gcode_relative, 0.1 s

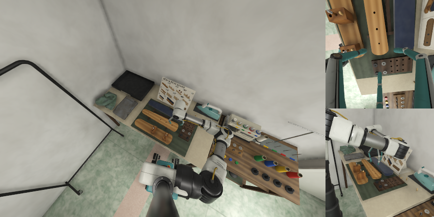R 481 -15 996, 0 0 -100, 58 -82 0, 98, tips 0 -53 199, 48 28 200, -50 29 200. Base. Camera 42 10 1992, 48 12 -87, 23 -97 0

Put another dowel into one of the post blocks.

G91 G1 X8.2 Y-23.4 Z-2.6 A0.0 B0.1 C0.3 S77.6
M100 (thumb) 0.0 3.9 0.0
M100 (index) -3.1 -1.8 0.0
M100 (middle) 3.2 -1.8 0.0
